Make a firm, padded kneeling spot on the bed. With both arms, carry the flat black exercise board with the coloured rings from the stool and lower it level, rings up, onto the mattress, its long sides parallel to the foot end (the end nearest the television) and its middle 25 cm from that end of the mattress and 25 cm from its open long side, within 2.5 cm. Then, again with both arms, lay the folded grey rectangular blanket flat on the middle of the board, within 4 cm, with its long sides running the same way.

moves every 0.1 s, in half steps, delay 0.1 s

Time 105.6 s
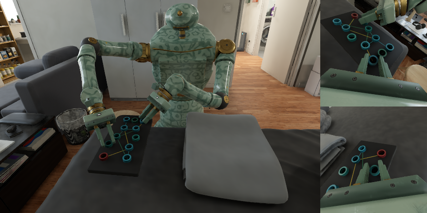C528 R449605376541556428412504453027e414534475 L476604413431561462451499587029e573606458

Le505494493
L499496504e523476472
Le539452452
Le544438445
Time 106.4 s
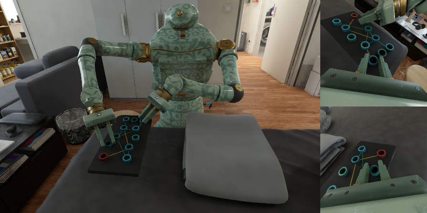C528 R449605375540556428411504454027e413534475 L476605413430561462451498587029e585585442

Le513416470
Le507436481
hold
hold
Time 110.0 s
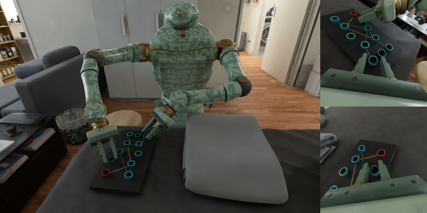C528 R451618369538555426410504457043e415548469 L479620406429561465455500589043e589580440

R502500502
L502494500
R502492500501500504500 L502482500
R500480500503500507500 L502468500502498500500
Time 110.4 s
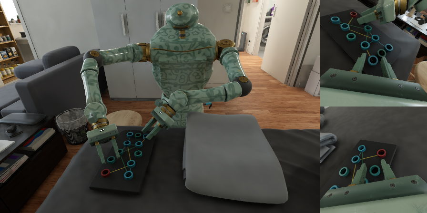C528 R451618369538556426410503457043e416547469 L479618406429561465455499589043e589579439

R502458502 L504452501
R507444516 L514440500500500500495
R524442537500496502500 L535434500498498500500
R537448557499492504500 L557438500500496500489
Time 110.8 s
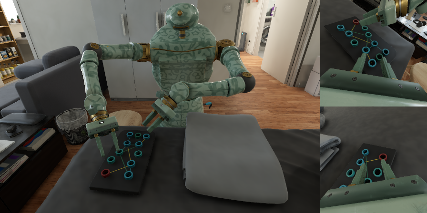C528 R453608373537557427410502456043e415537472 L483606406429561464454499589038e593572438

R546456573499490504500 L578442497500496500500
R551464580502488502500 L588446497498496500493e582462504
R546472571502490502500 L590448498500494500500e583462511
R539478558500492502500 L592450498500494500493e584464519
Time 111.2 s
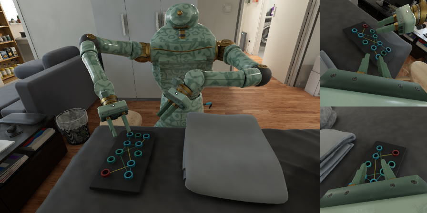C528 R463600389541558430414500450043e410529481 L501594405431561461450499587025e611565439

R527484541500494502500 L592450496500494500500
R514488523 L593454492500494500495
R506496509500498500500 L597460489500494500500
L596466484498494502497
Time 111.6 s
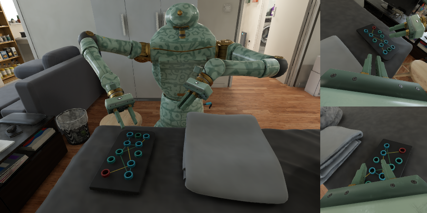C528 R467598394542558431415499447043e408528484 L522585404433560457446500584013e629558446

L599474479498494502500
L600482475500494500500
L601488471500494500500
L599492469500494502500
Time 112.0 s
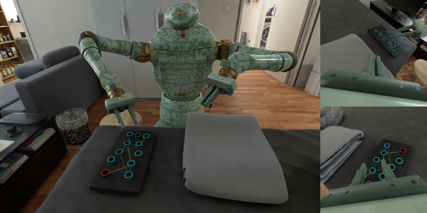C528 R467598394543558431415499447043e408528484 L544580398434559454442500582009e644556457

L601494469500492502500e548494551
L599496469498492500503e542492548
L599496469498492500503
L599496467500492502490
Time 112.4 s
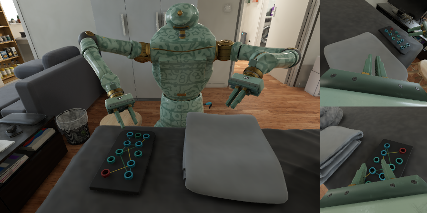C528 R467598394543558431415499447043e408528484 L566580391436559450438500578012e654556468

L599496467500492502500
L598500464498492500500
L597504458498492500500
L592510453500492500500
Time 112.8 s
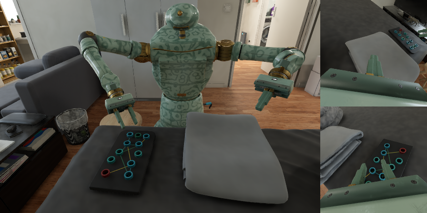C528 R467598394543558431415499447043e408528484 L588580383439558446433500575000e658557475

L583520446500490500500
L569528441498490500500e489506482
L555532441498492500500
L539526450498494500500
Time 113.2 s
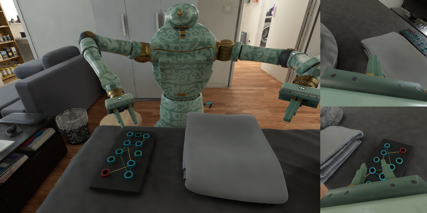C528 R467598394542558431415499447043e408528484 L604586370442557442429500570000e656559472

L524520468500494500500
L513510482
L505502493
hold
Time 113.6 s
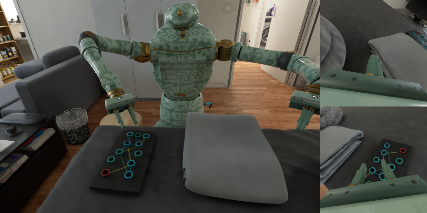C528 R467598394542558431415499447043e408528484 L608589365443557441427500569000e654560469

hold
hold
hold
hold
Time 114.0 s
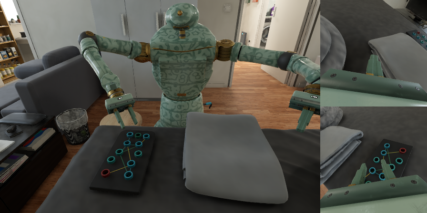C528 R467598394542558431415499447043e408528484 L608589365444557440427500569000e654560469

R500496502
hold
hold
hold
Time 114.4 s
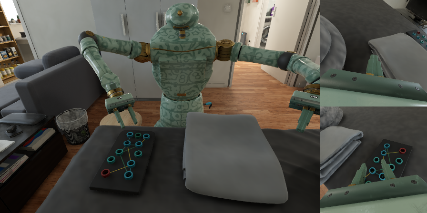C528 R467597394542558431415499447043e408528484 L608589365444557440427500569000e654560469

L499508494
L498520486
L497540473
L496556463498500502500
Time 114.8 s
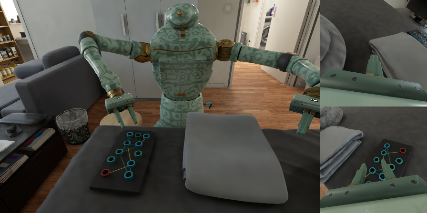C528 R467598394542558431415499447043e408528484 L607594362443557441427500569000e651563466

L494566456
L494568454496500501500
L485562459
L477552470498500502500
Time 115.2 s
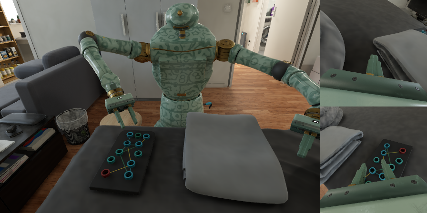C528 R467598394542558431415499447043e408528484 L605609352442555440428500569000e642571457

L470528489e480510486
L466506506
L473494514
L479494513
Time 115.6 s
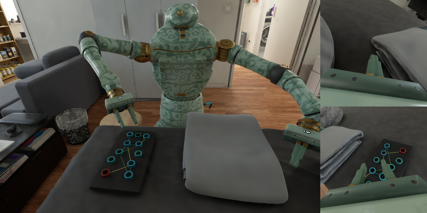C528 R467597394543558431415499447043e408528484 L599612352442554440428500569000e640572456

L483496513
L483496515
L480496519
L477496524
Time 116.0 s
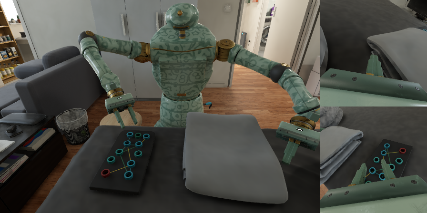C528 R467598394543558431415499447043e408528484 L595612355442554439427500569000e643572458

L472496530
L467496535
R499498504 L464496534
R497498504 L462496534
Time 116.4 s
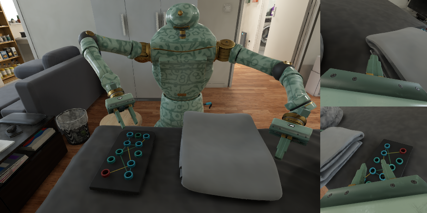C528 R467598394542558431415499447043e408528484 L592611360443554438427501568000e647570462

L460498533
L464496534
R502498500 L465498536
L468498533
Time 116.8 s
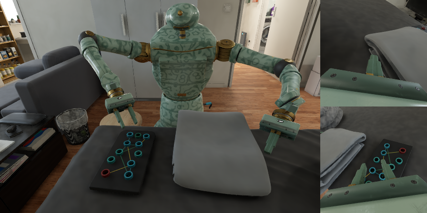C528 R467598394542558431415499447043e408528484 L586611366443554438427501568000e649568464

L463498536
L463498538e506486503
L465498536
L463498536
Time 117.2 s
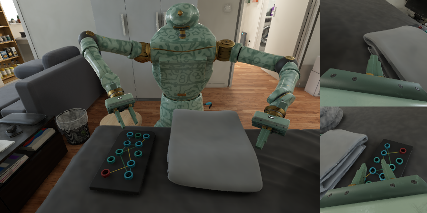C528 R467598394542558431415499447043e408528484 L581610372444554438426501568000e651565466

L466498533
L471498527
L482496521
L497492518
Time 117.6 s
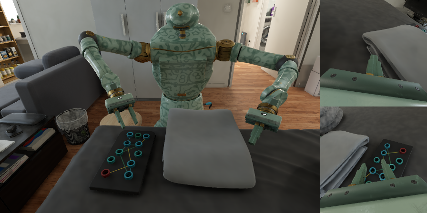C528 R467598394542558431415499447043e408528484 L578610377443554438427501568000e652564467

L517484517
R500498502 L535476518
L540470525
L540464536
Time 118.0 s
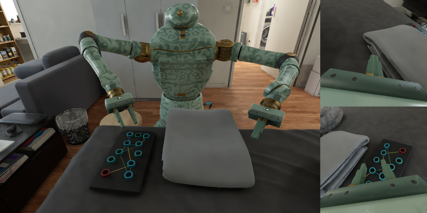C528 R467598394543558431415499447043e408528484 L584605381442554439427500569000e656562473

L532464540
L520468538
L511476528
L507484517
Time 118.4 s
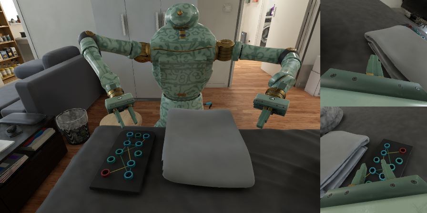C528 R467598394543558431415499447043e408528484 L589599389442554439428500569000e661559482

L505494509
L502498502
hold
hold
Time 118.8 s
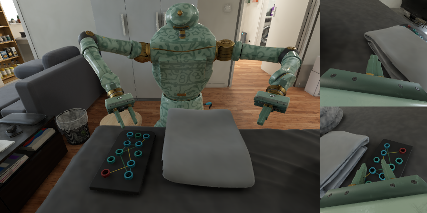C528 R467598394543558431415499447043e408528484 L590598390442554439428500569000e662558483

hold
hold
hold
L500500500
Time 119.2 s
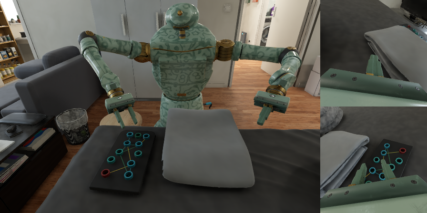C528 R467598394543558431415499447043e408528484 L590598390442554439428500569000e662558483

hold
hold
hold
R508504499500500500460
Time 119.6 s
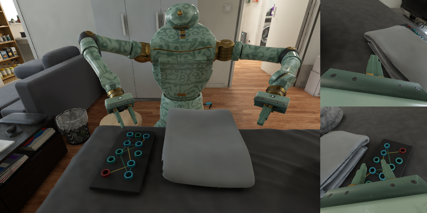C528 R467598394542558431415499447043e408528484 L590598390442554439428500569000e662558482

R519512495500500500460
R534524490498502498467
R547534486496502497500
R556542483496502497500
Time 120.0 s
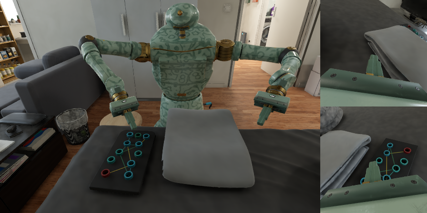C528 R474603392542557430415499448000e409536479 L590598390442555439428500569000e662558482

R562544482496504497500
R564538485496504497500
R561528490496502497500
R553514499
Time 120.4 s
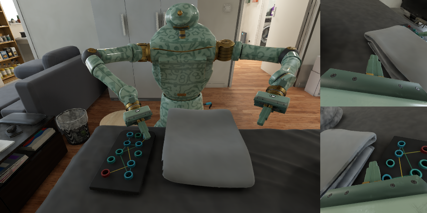C528 R487612389542555428414500450000e414549470 L590598390442555439428500569000e662558482

R542500505
R531494508 L502496502501500504500
R523496508 L503496505505498509500
R517496509 L507494505505496515500
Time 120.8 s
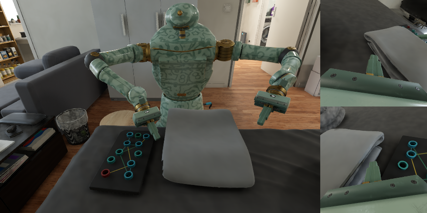C528 R494612390542555427413500450000e417550467 L590598390441554440427497569000e662558483

R518496511 L507492507509496520500
R527496517 L509492508510498522500
R533494522 L511490508511498520500
R538494525 L512492510511498520500
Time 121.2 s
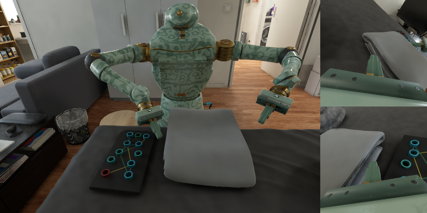C528 R497611392541555427413499451000e418551467 L592596391434548442427480566000e663559485

R538494527 L512492510512498522500
R536494529 L511494508512498522500
R533494530 L507492507513498521500
R530494526 L506490509513500521500
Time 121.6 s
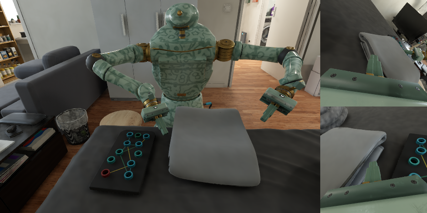C528 R503611397540555427413499452000e420552465 L594595393428543445431463562000e664559488

R527494521 L508492510513500521500
R513490519 L511492508515500521500
R495486519 L509492508515500519500
R471478527501498496500 L508492510515500519500
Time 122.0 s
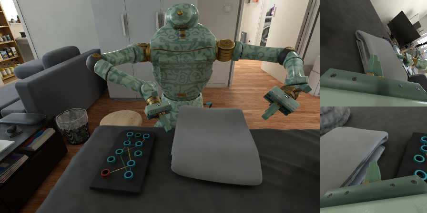C528 R505609401541555427413500450000e419551466 L596594395422537449438446557000e664560489

R455474539502498490500 L506492509515502519500
R457476547503500480500e443492561 L505492509515502519500
R467486551507500471500e448496562 L505494507515502519500
R475492552512500466500e452506563 L511496508517500517500
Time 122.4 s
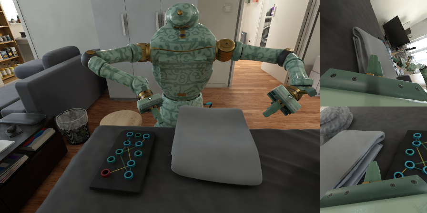C528 R496605411549551429414514450000e408549478 L597592396416531454447431550000e664564490

R478492553512500466500e456512563 L509496508517500517500
R478492553514498466500e460516568 L503498507515502519500
R479494551514498466500e466514567 L501502504515502519540
R479494551516498466500e470514568 L501506504517500517540
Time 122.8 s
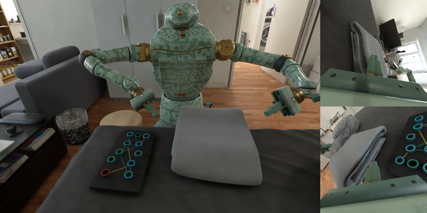C528 R491603422562543434422541453000e399552493 L599592398412525459458419541000e663572491

R479494549518496469500e474516568 L497508504517500517540
R477492549520496469500e477516571 L494512501515500517540
R479492549520494469500 L492516501515500517540
R479494549519494471500 L490518500517500517540
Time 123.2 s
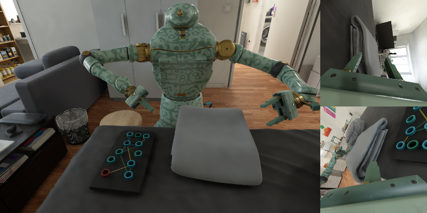C528 R486602433573536442436565459000e393556509 L598595398410518461469409529080e660580490

R479494549521494471540 L488520500517502517530
R481494549523494472540 L488520500517502517500
R484496546523494472540 L488522498517500517500
R497500540523494472540 L488520498516500515500
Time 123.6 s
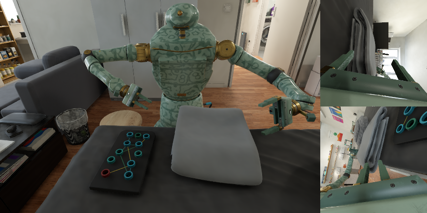C528 R481601444582528451454583470040e392556521 L595600398407511464482403517110e656588489

R512506537523496472540 L488520500518502515500
R529514530523500472540e503502474 L490520500517502517500
R547522521521504471530e502508452 L490520498516502515500
R563526513517508473500e511524427 L492516499512502512500
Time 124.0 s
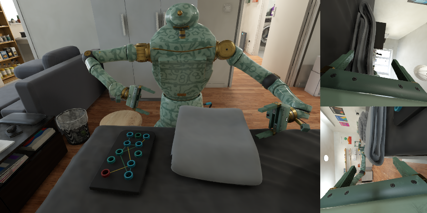C528 R487604450588517455474595485110e392558517 L593605397406504466494400504110e651596488

R574530509515510472500e522528398 L494510499509502508500
R575532503515510474500e536524376
R567532502512510476500e554522367 L500498502502500502500
R551526501509508483500e556516390
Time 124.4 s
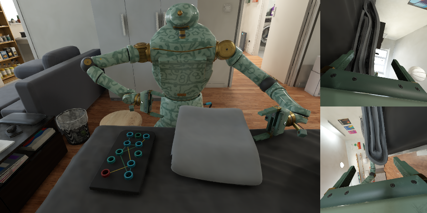C528 R503611452586504450494600498110e400563491 L592606397406502467498400499110e649598487

R533516500506506491500e543508428 L500500502500500500500
R516506501503504494500e525504464 L500498502
hold
hold
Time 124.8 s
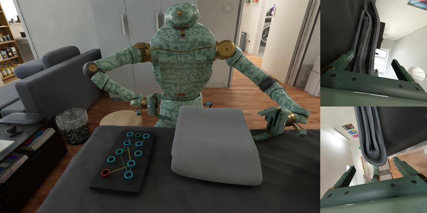C528 R508614452585502447499600501110e407565481 L592606397406502467498400499110e648598487

hold
hold
R504498501
R508498499e511496484
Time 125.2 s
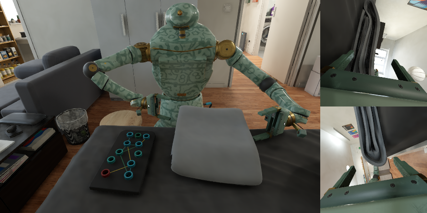C528 R508613452585502447498600501110e407565481 L592606397406502467498400499110e649598487

R511498498500498500500e514494478
R511498498e511496484
R511498498e511500486
R511498498e513500486
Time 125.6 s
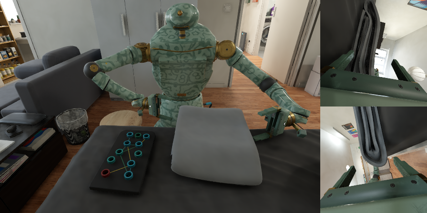C528 R511613451585502448499600501110e409564477 L592606397406502467498400499110e649598487

R511500498e510502488
R510500500e510502490
R511498498e508504491
R511498498
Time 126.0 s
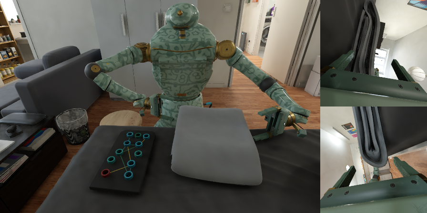C528 R513613450585502448498600501110e412564474 L592606397406502467498400499110e649598487

R511500496
R509498495
R509498495
R509500495
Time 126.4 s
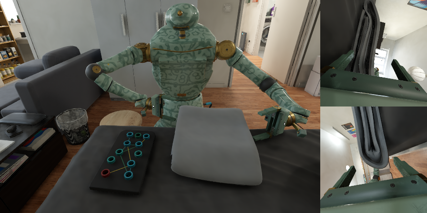C528 R515613449585502448499600501110e413565472 L592606397406502467498400499110e649598487

R509500495
R509498495
R509498495
R509500495
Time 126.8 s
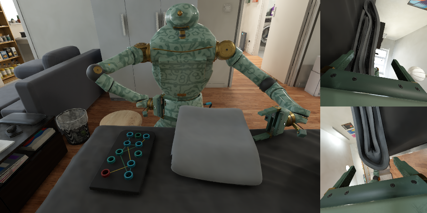C528 R517613448585502448499600501110e415566471 L592606397406502467498400499110e649598487

R509500495
R511500496
R509498495
R509498495
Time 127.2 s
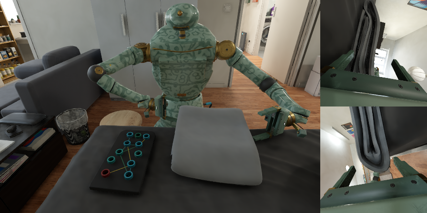C528 R519613446585502448499600501110e417566469 L592606397406502467498400499110e649598487

R511498496
R509500495
R509500494
R509498494e514494488
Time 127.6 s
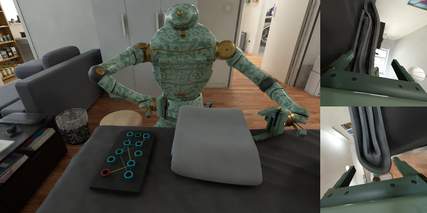C528 R522614445585502448499600501110e419566467 L592606397406502467498400499110e649598487

R509498495
R509500495
R509500495
R509498495
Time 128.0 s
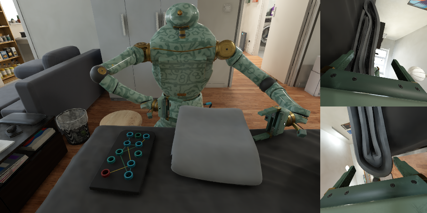C528 R524614444585502448499600501110e421566465 L592606397406502467498400499110e649598487

R509498495
R507500497
R504500499
R502498500
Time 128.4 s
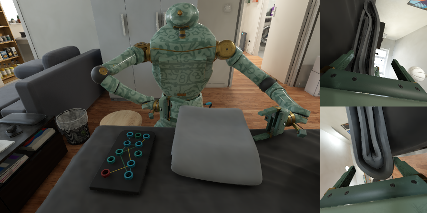C528 R525614443585502448499600501110e423566464 L592606397406502467498400499110e649598487

hold
hold
R500498502500500500486 L498498498502500498500e495506495
R500498502500500500467 L497496493506502499500e492508490
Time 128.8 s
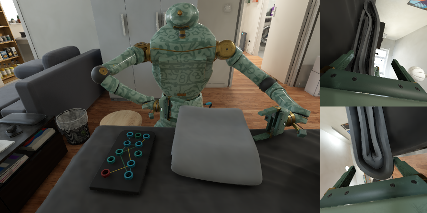C528 R525614443585502448499600501104e423566464 L592606397406503467498400499110e648599487

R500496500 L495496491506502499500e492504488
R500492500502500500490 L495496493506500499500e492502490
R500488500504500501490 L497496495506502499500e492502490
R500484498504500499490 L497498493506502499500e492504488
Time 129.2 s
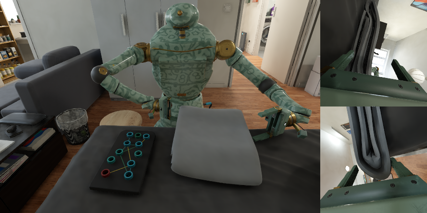C528 R525613443585502448499600502092e423565464 L591606395405505468497400493110e646599484

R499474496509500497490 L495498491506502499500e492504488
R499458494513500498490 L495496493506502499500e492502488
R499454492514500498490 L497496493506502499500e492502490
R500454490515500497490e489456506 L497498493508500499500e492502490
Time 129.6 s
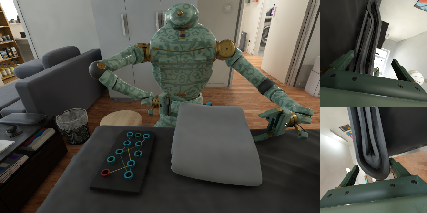C528 R525606441585506448499599510093e421557464 L590606393405507470496401488110e644600482

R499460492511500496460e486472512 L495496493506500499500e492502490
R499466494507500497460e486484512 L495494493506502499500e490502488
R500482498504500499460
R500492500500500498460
